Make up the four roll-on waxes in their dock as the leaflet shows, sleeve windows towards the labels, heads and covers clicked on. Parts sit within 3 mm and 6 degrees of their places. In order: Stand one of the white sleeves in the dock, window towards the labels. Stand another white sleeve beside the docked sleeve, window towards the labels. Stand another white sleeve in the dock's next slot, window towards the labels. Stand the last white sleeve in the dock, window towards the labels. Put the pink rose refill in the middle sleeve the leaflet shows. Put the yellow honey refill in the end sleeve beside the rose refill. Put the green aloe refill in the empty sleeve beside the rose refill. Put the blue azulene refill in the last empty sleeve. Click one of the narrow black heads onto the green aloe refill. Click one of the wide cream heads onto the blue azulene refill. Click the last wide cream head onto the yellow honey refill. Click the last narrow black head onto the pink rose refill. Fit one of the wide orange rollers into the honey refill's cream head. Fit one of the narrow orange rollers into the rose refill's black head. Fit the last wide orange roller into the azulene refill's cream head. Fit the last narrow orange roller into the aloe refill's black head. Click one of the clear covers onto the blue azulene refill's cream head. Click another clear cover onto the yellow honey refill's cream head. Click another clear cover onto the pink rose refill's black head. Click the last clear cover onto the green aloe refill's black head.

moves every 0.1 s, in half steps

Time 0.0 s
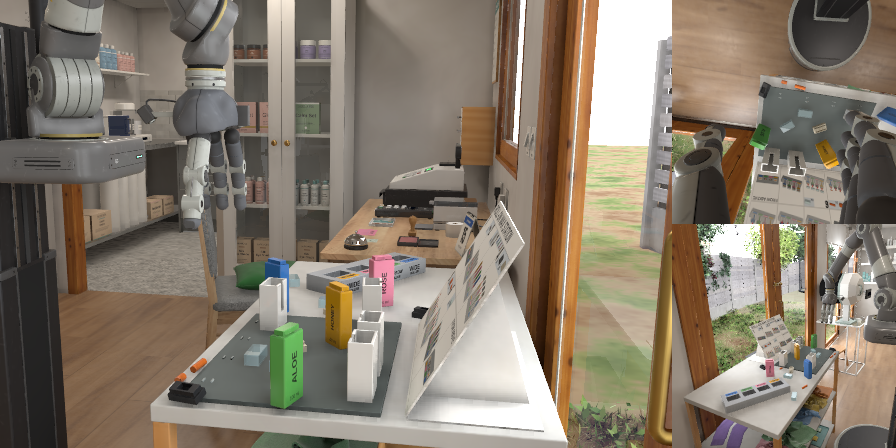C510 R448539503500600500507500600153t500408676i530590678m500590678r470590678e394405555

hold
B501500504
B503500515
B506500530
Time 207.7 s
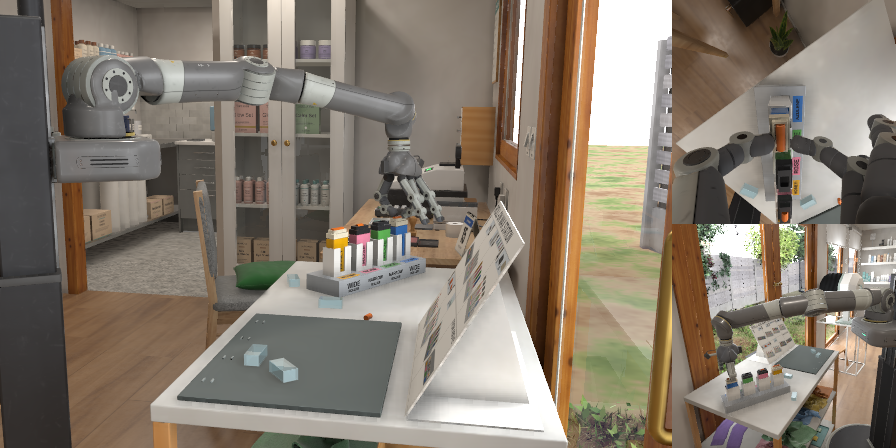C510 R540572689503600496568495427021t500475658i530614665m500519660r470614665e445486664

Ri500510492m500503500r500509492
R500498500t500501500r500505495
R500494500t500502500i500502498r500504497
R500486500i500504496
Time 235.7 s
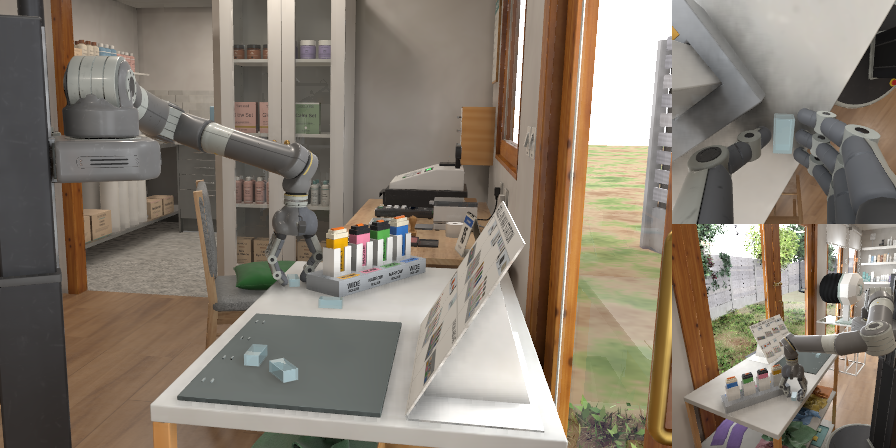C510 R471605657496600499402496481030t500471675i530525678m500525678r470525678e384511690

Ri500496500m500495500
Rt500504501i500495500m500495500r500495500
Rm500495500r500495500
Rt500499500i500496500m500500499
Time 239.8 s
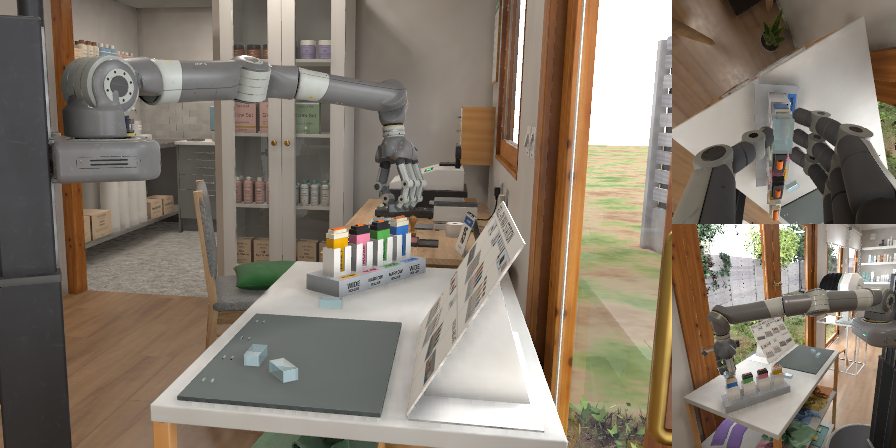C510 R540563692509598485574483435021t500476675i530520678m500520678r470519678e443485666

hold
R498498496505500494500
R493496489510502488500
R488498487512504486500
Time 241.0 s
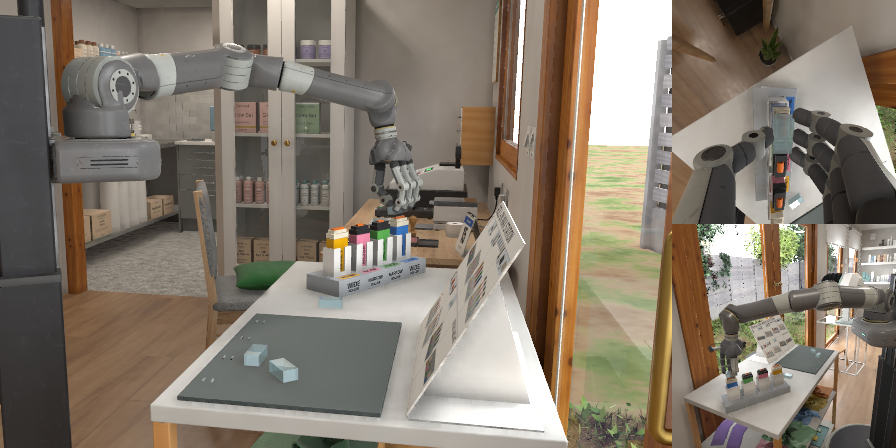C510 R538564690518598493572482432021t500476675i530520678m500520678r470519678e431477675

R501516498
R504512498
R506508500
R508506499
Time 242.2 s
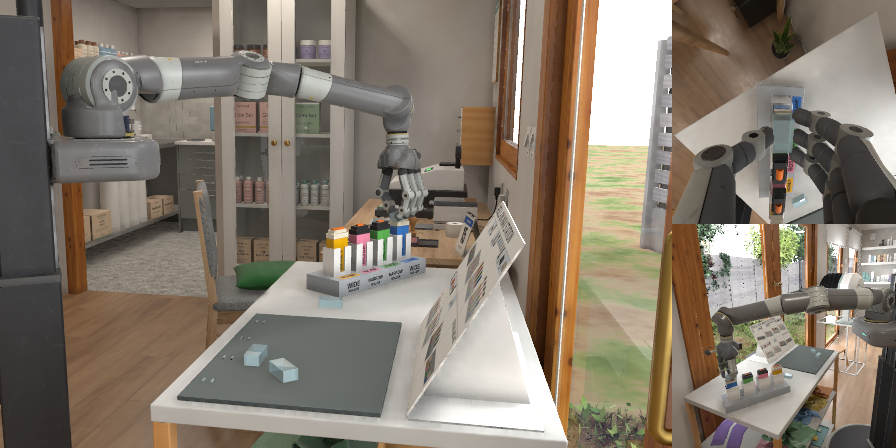C510 R540568689505600497573494432021t500476675i530519677m500520678r470519678e443482665

Rm500487496r500488496
hold
R498516499
R498508499
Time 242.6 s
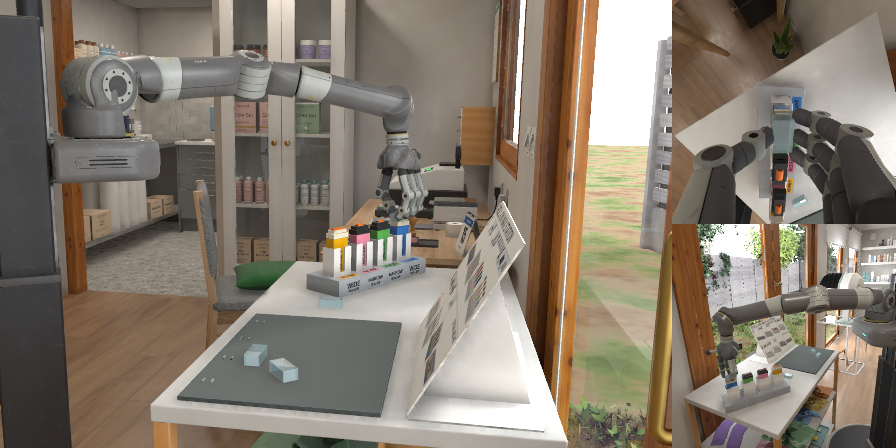C510 R540568689505600497573494432021t500476675i530519677m500520678r470519679e443482666

R500498500
R500490500
R498490499
hold
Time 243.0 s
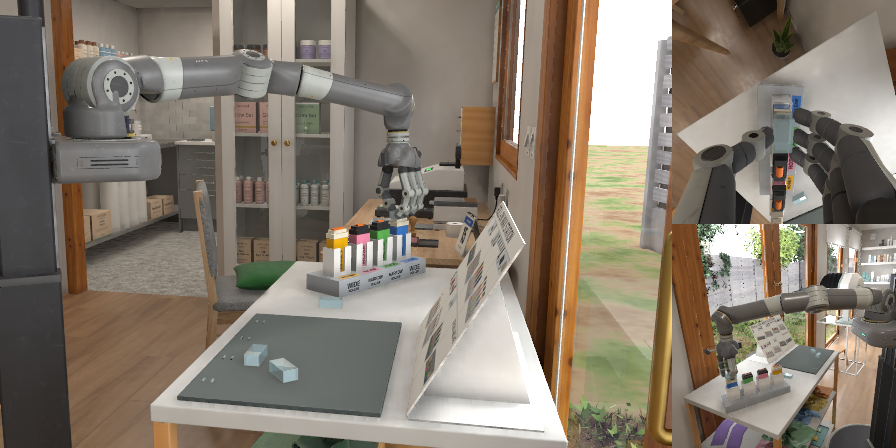C510 R540567689504600496573494432021t500476675i530520678m500520678r470519679e443481665

hold
hold
R497494500495500496500
R493488502492500488500
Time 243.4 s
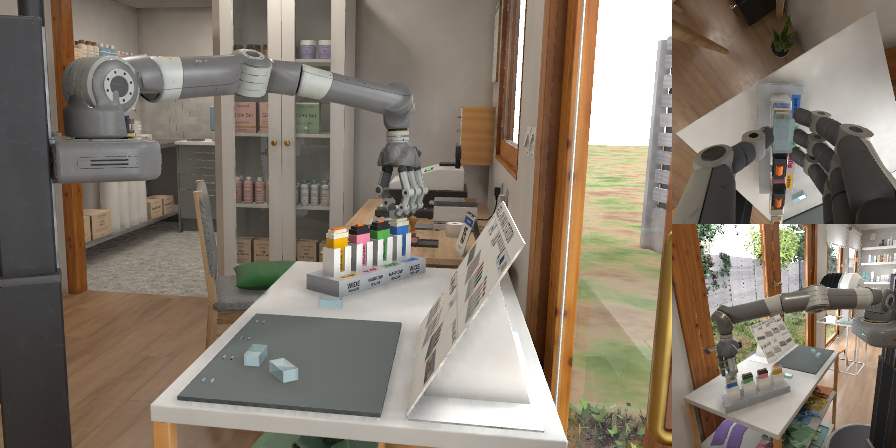C510 R540566689505600495573493432021t500476675i530520678m500520678r470519679e442481666

R490486505492502485500e453494539
R492486503490502487500
R496492502
R498498499497500497500
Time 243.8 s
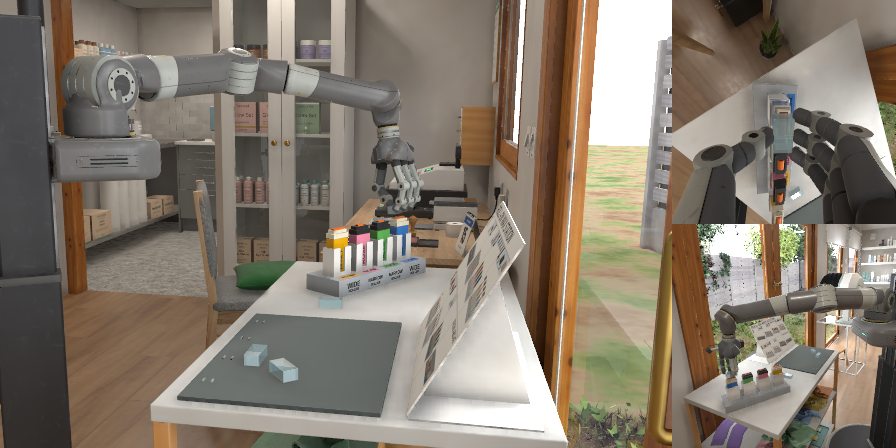C510 R538564690514598489572483432021t500476675i530520678m500520678r470519679e435480673

hold
hold
R499508502501502498500
R497516500
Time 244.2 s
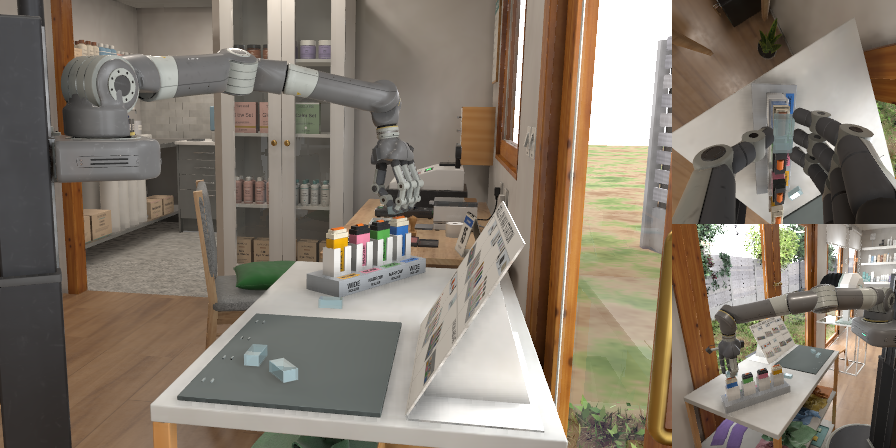C510 R539564690515598489571482432021t500476675i530520678m500520678r470519679e434480673

R497516500500502500500
R502512501
R507508501
R510506498
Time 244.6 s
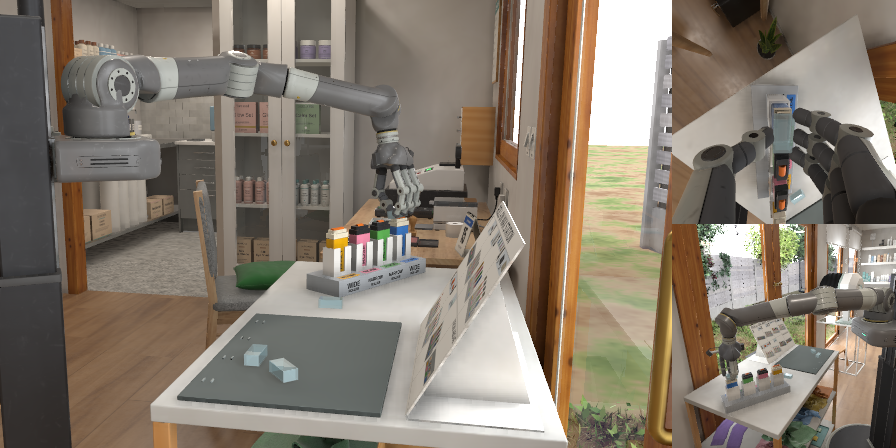C510 R539567690515598489570481431021t500476675i530520678m500520678r470519679e435482673

R510504498502500507500
R507504498504500514500
R507506498506500518500
R504506498506500518500
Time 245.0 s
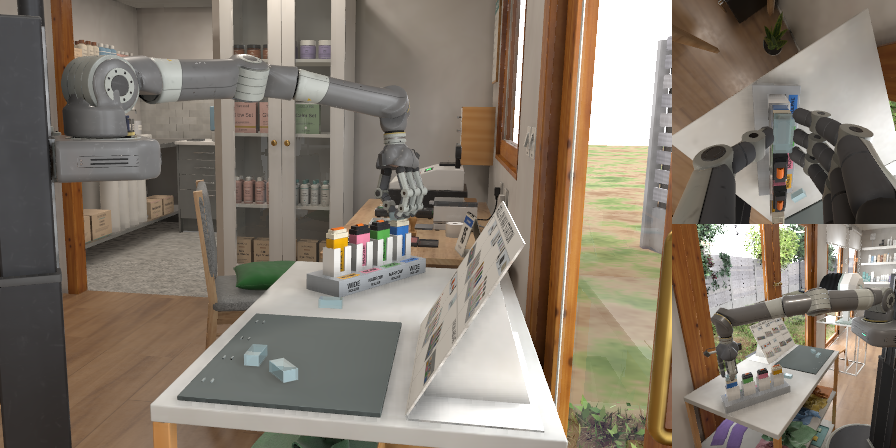C510 R540568690506599491572489431021t500476675i530520678m500520678r470519679e443485666

R501510498
R497516500502500504500
R496516502
R498520499
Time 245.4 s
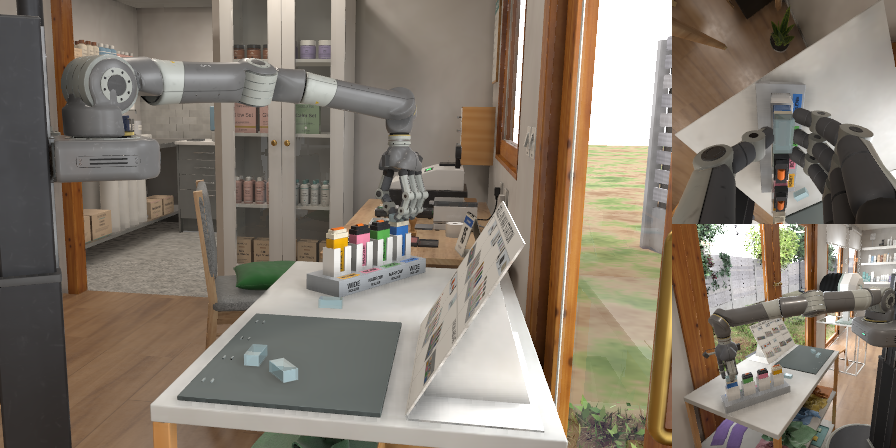C510 R540569690502600492572493431021t500476675i530520678m500520678r470519678e447487662

hold
hold
R498510499
R498500499
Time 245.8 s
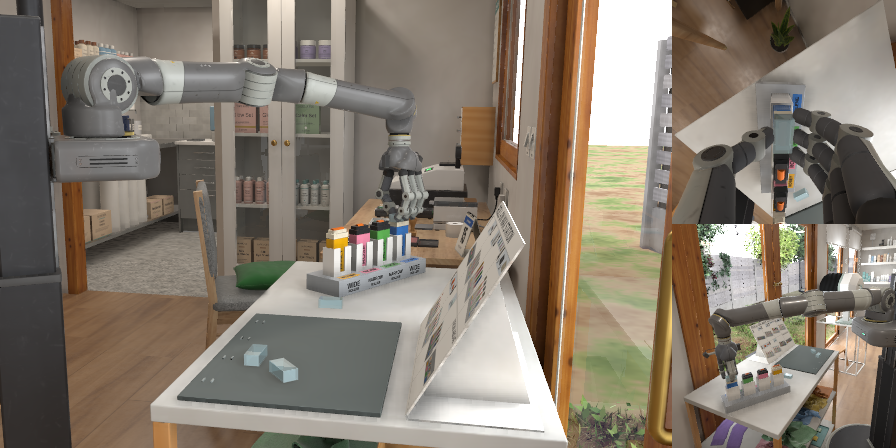C510 R540569690502600492572493431021t500476675i530520678m500520678r470519678e447487662

R498490499
R498482499
R500482500
hold
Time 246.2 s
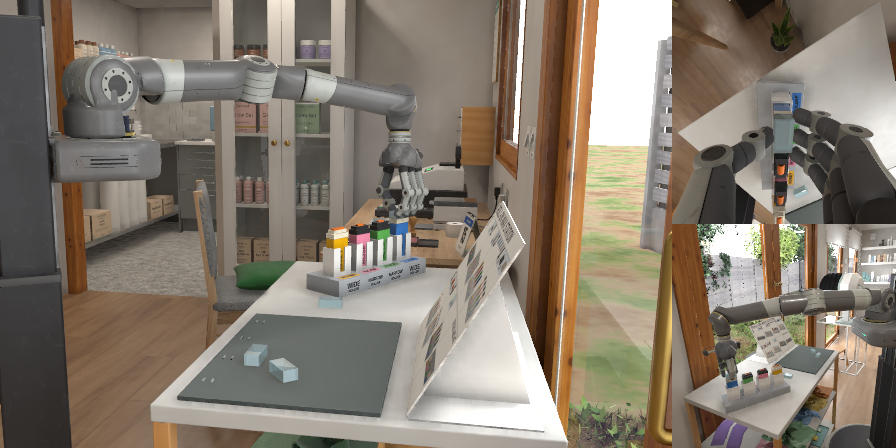C510 R540567690501600492572494431021t500476675i530520678m500520678r470519678e447485662

hold
hold
hold
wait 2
R498510499
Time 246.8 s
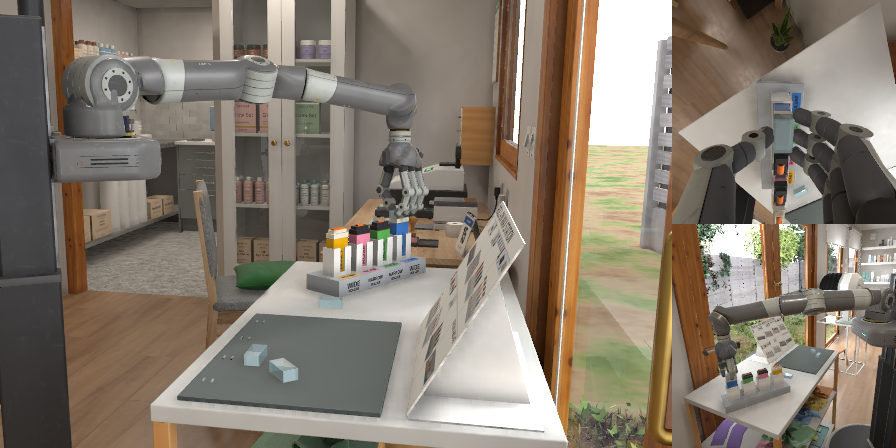C510 R540567690501600492572494431021t500476675i530520678m500520678r470519678e447485662

R498520499t500516494i500492497m500490497r500491497
R500516500t500506498i500497499m500497499r500497499
Rt500499500i500501500m500501500r500501500
Rt500498500i500502500m500502500r500502500
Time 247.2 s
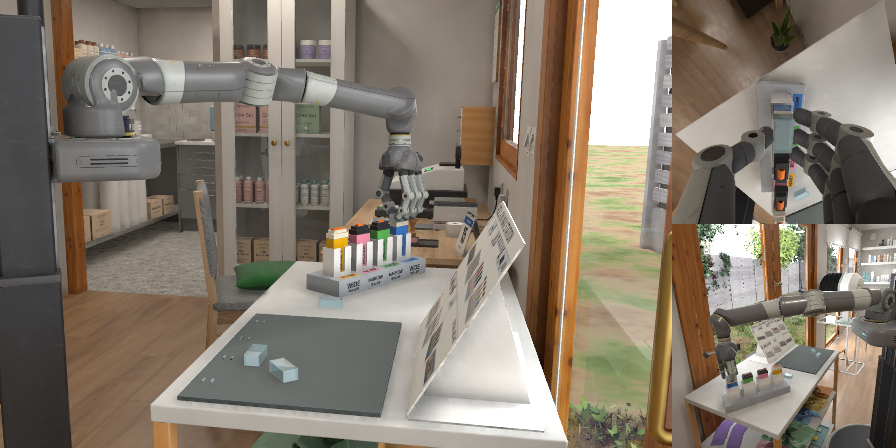C510 R540569690501600492572494431023t500475675i530521678m500521679r470520679e447486662

Rt500497500i500503500m500503500r500503500
Rt500496500i500504500m500504500r500504500
Rt500493500i500507500m500507500r500509500
Rr500507499
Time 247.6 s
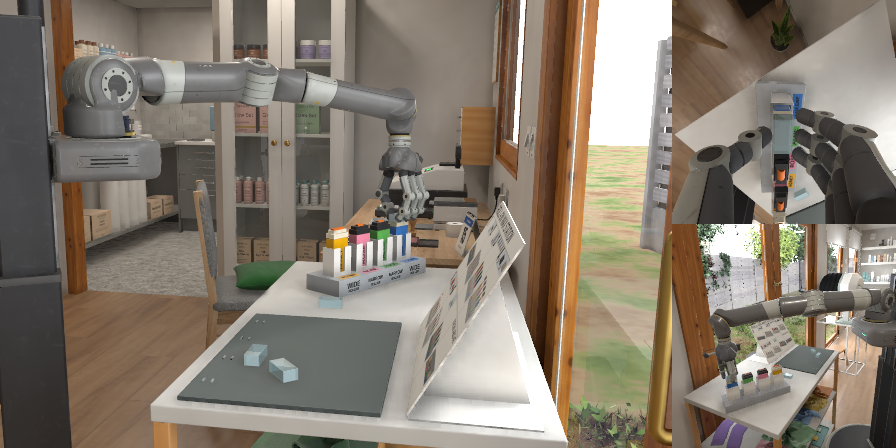C510 R540570690501600492572494431032t500471675i530525678m500526679r470525679e447487662

Rt500498500
hold
hold
hold
R498476496
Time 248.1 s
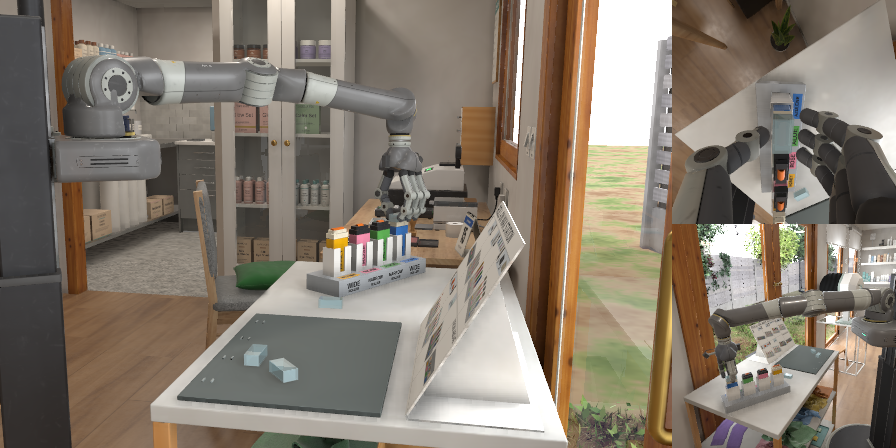C510 R540570690501600492572494431038t500468675i530529678m500529679r470529678e447486662

R495454488t500498500i500502500m500502499r500502500
R487458463500504500500
R480476438500508500500e460456529
R473486424500508500500e456458530
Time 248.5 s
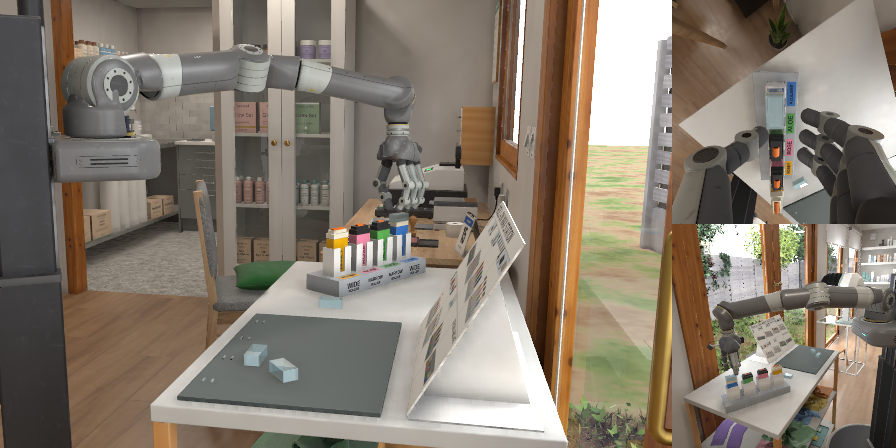C510 R538562682501600493570494429041t500467675i530530678m500531678r470531678e441477667

R467492406500516500500e458460525
R461500388500524500500
R459506381498532499500
R459510381498538499500
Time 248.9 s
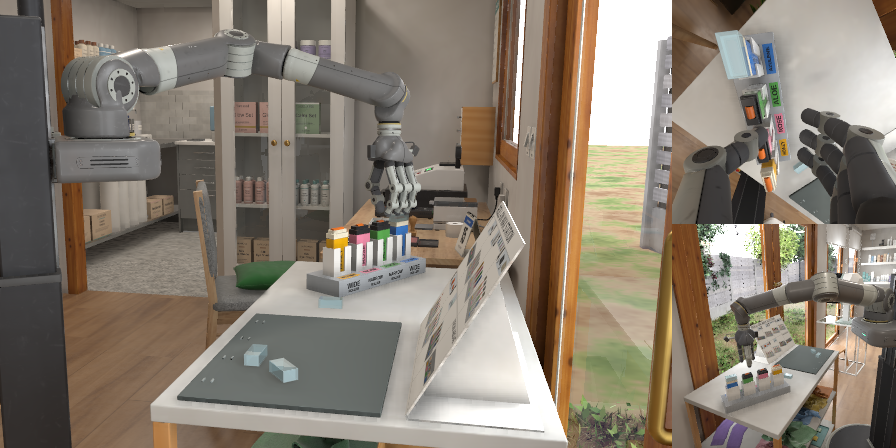C510 R530562659502600494557494418042t500467675i530531678m500531678r470531678e433468671

R459514381500540500500
R459514381500538500500e498492499
R459514381500540500500e505500497
R458516383500540500500e512502492
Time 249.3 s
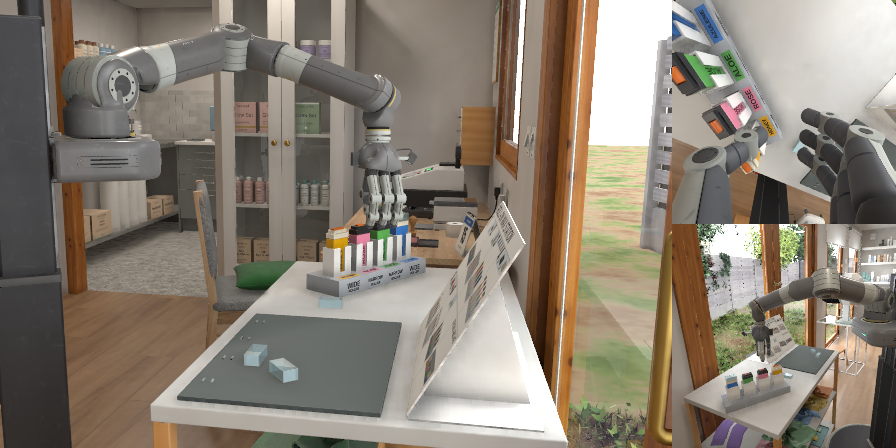C510 R520565633500600495529495405042t500467675i530531678m500531678r470531678e432465671

R458518383500540500500
R461518382500540500500
R461520382500540500500
R461520382500538500500e535514475
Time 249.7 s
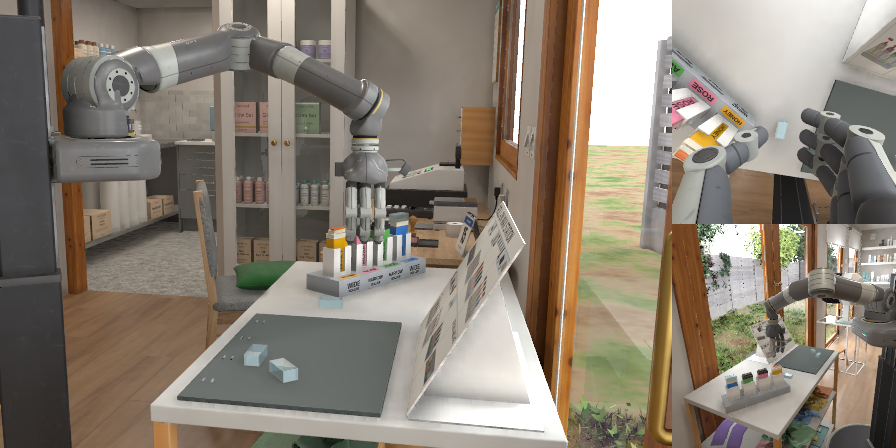C510 R511569607499600496499496400042t500467675i530531678m500531678r470531678e438466666

R460520384500538500500
R458522383500540500500
R458522383498540499500
R460522384498540499500
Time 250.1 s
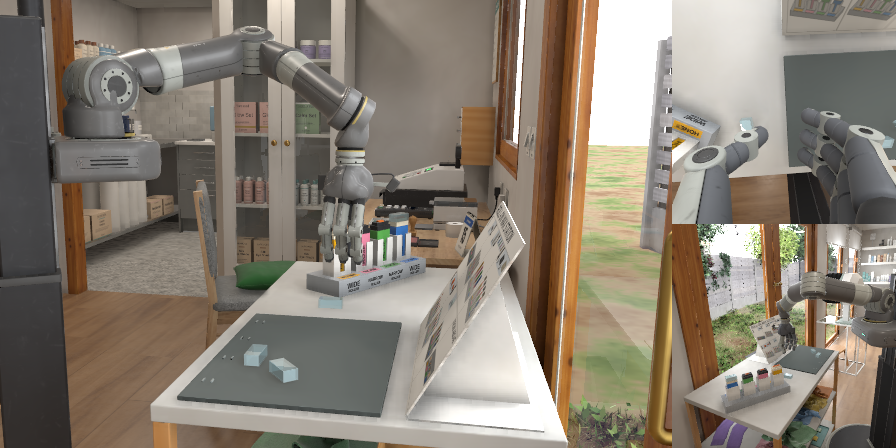C510 R502574581499600496469496405042t500467675i530531678m500531678r470531678e448469657

R460522384500540500500e552528445
R460522384500540500500
R460522384500538500500
R460524384500538500500
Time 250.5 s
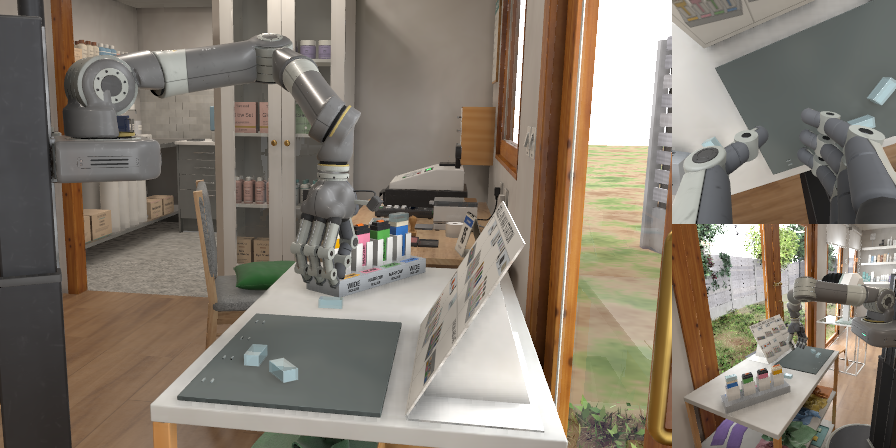C510 R494579555498600498442497419042t500467675i530531678m500531678r470531678e460474642

R460526384497540500500
R458526386497538500500e542540414
R460528387500534500500e538538406
R458530386500530500500e532538404
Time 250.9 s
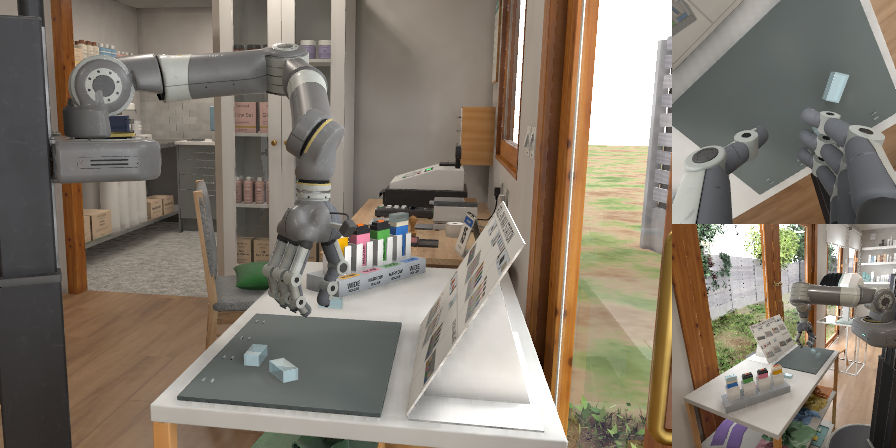C510 R485585530496600499421496438042t500467675i530531678m500531678r470531678e470482622

R460534387498522499500
R464536398498514499500
R473536424
R485532453498502499500
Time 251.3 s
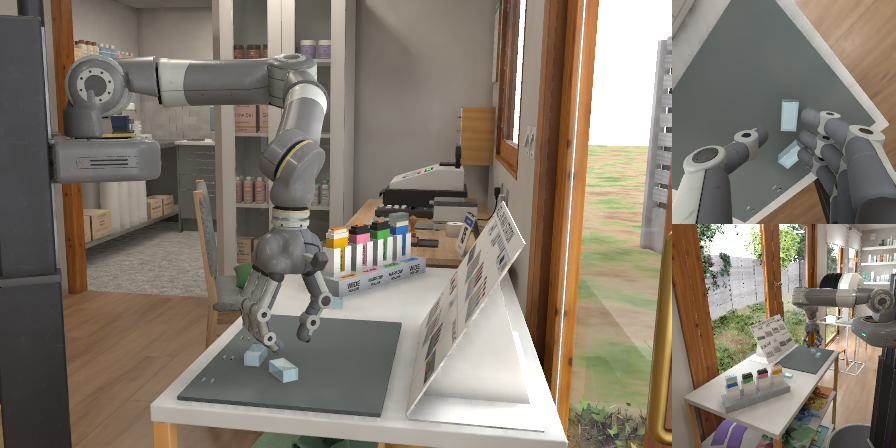C510 R477593508496600499414496449042t500467675i530531678m500531678r470531678e474489601

R493518481
R498504496497500500500
hold
hold
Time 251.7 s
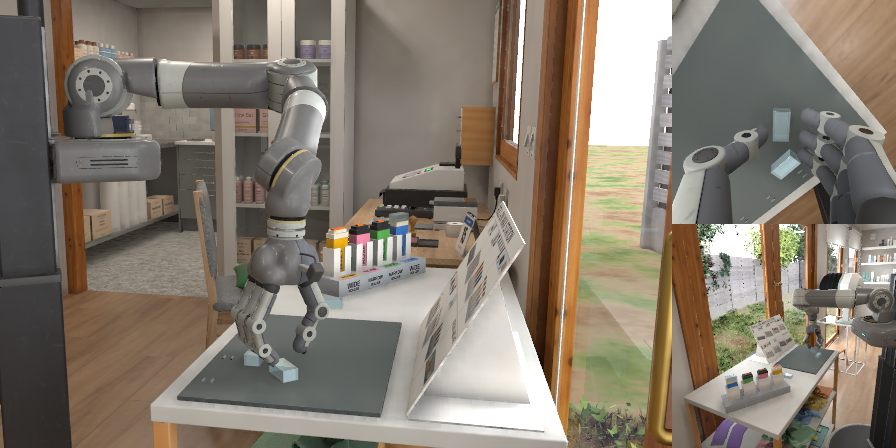C510 R476595505496600498414496449042t500467675i530531678m500531678r470531678e474491599

R502516501
R502532504498500499500
R502536504e499530507
R500530503
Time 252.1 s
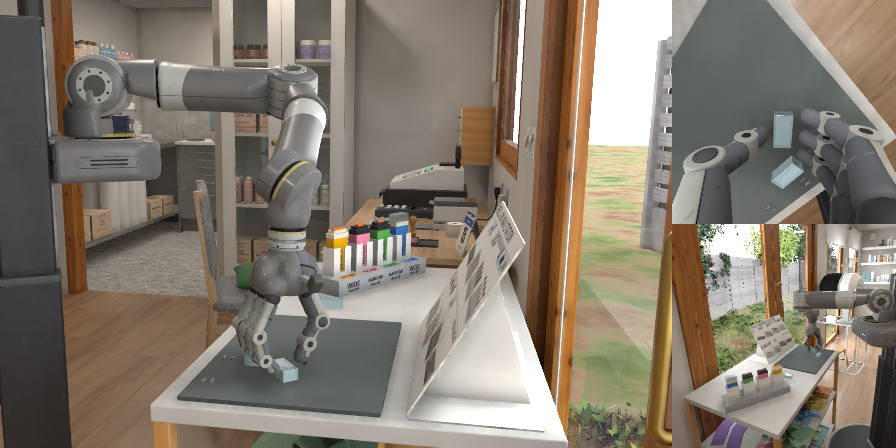C510 R476600506497600498414496449042t500467675i530531678m500531678r470531678e474495599

R500520503
hold
hold
Rt500503500i500496500m500497500r500496500
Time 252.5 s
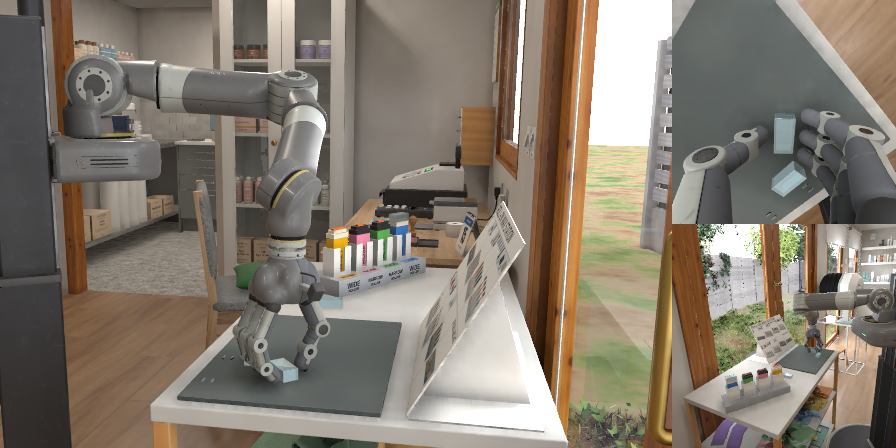C510 R476603506497600498414496449042t500467675i530531678m500531678r470531678e474497599

Rt500504500i500495500m500496500
Ri500495500r500496500
Rt500504500i500495500m500496500r500496500
Rt500504500i500495500m500496500r500496500
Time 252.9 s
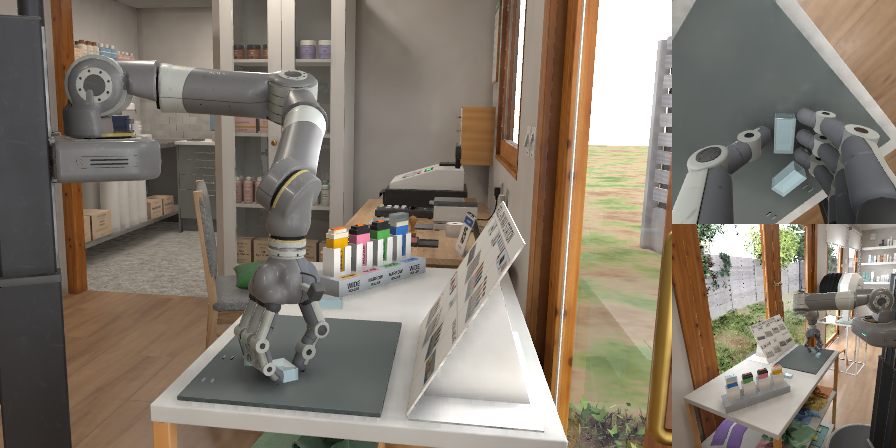C510 R476603506497600498414496449033t500471675i530525678m500527678r470526678e474497599

Rt500504500i500495500m500496500r500496500
Rt500504500i500495500m500496500r500496500
Rt500504500i500495500m500496500r500496500
Ri500495500m500496500r500496500
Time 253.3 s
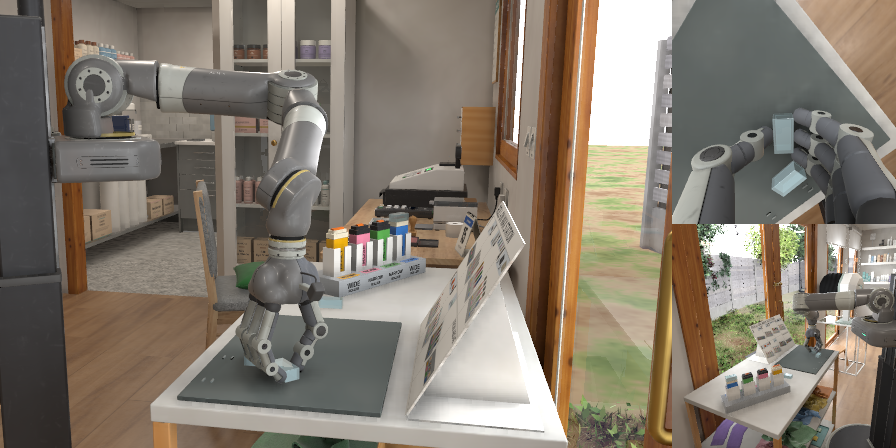C510 R476603506497600498414496449025t500474676i530520678m500523678r470522678e474497599

Rt500499500i500500499m500496500r500496500
Rt500504499i500497499m500499500r500499500
Rt500513495i500493497m500495498r500495498
Rt500521492i500490497m500492497r500492497
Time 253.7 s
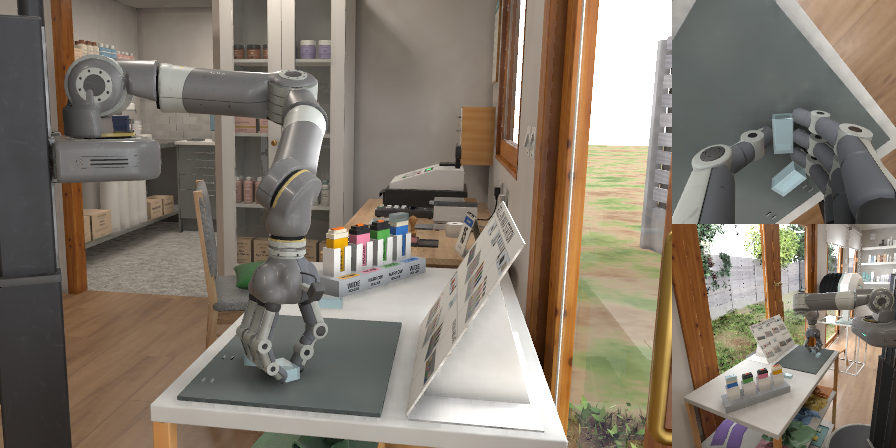C510 R476603506497600498414496449023t500475675i530519678m500521678r470521678e474497599

Rt500516494i500492497m500493497r500493497
Ri500491497
Rt500514495
Rm500492498r500493498
hold
